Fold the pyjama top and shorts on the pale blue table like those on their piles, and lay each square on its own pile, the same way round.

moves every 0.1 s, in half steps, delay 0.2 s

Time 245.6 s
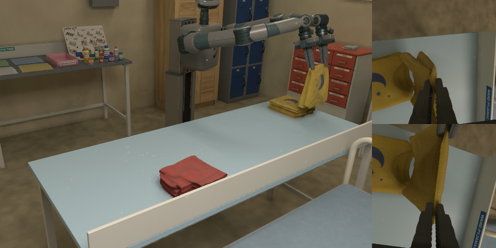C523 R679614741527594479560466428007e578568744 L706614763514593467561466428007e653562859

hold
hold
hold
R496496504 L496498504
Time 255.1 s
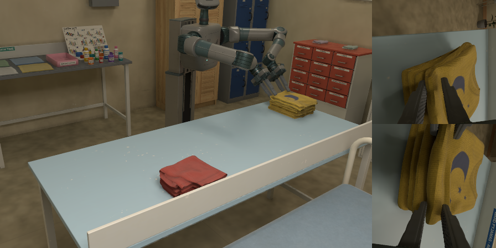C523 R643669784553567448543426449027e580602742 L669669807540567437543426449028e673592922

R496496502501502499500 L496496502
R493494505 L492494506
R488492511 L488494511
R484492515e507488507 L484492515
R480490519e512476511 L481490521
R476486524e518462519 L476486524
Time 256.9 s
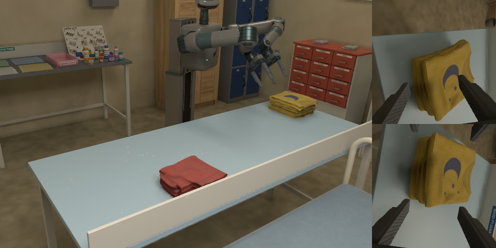C523 R632649797549573453547432443100e584568752 L659649820535573442547432444101e670573931

R513404482519500517508 L512402481519500517507
R513412482519500515500 L510410480518500516500
R512422481518500513500 L509420481516500515500
R512434484513500509500 L508432483513500512500
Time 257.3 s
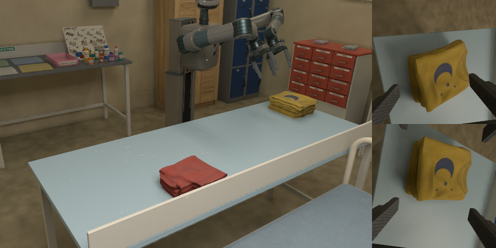C523 R634634795541582461553443437128e575558745 L661634818528582450553443437128e665557930

R509446487509500508500 L508444485510500509500
R507460490506500505500 L507460490
R504472493504500504500 L504472493504500504500
hold
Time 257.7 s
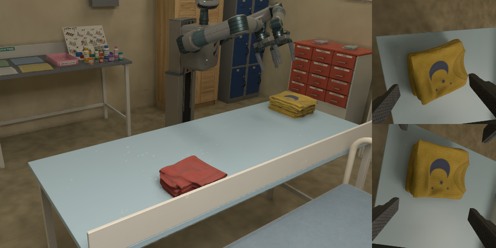C523 R636623792536588468556452432128e569554741 L663623815522588457557453433128e662549926

hold
hold
hold
hold
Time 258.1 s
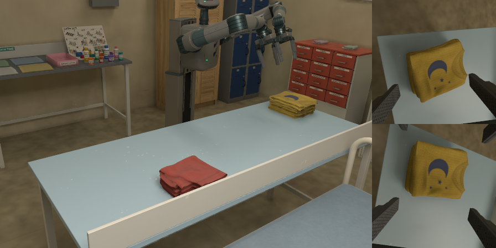C523 R637620792534589470557455432128e568553741 L663620814521589459558455432128e662548925

hold
hold
hold
hold
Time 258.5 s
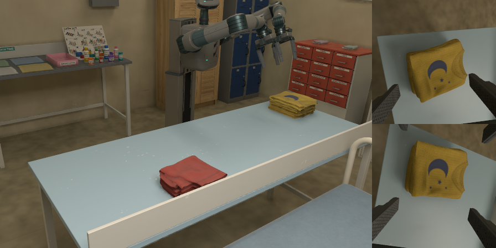C523 R637620792534589470557455432128e568553741 L663620814521589459558455432128e662548925

hold
hold
hold
hold
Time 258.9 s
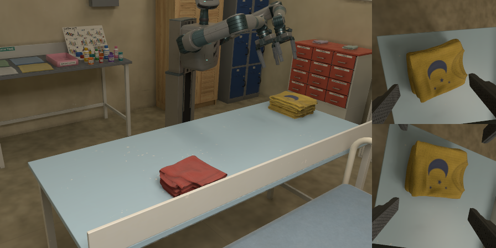C523 R637620792534589470557455432128e568553741 L663620814521589459558455432128e662548925

done
